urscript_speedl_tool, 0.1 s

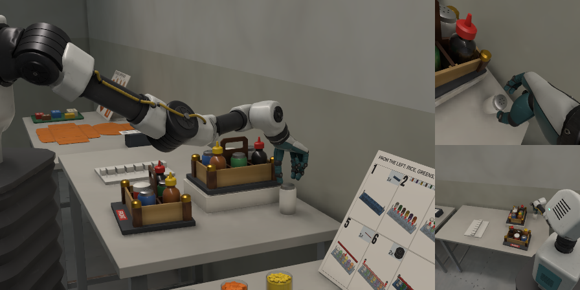R 190 475 1624, 0 100 0, 73 0 68, 51, tips 15 14 124, 23 80 126, 6 79 125, -10 40 66, -21 39 59. Base. Camera 1431, -1 23 97, 100 2 0

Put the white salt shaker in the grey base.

speedl(in_tool([0.002, 0.001, 0.072, 0.00, 0.00, 0.00]), a=5)
rq_move(120)
set_thumb([0.000, 0.000, 0.000])
set_index([0.000, 0.000, 0.000])
set_middle([0.000, 0.000, 0.000])
set_ring([0.000, 0.000, 0.000])
set_little([0.000, 0.000, 0.000])
set_base([0.000, 0.000, 0.00])
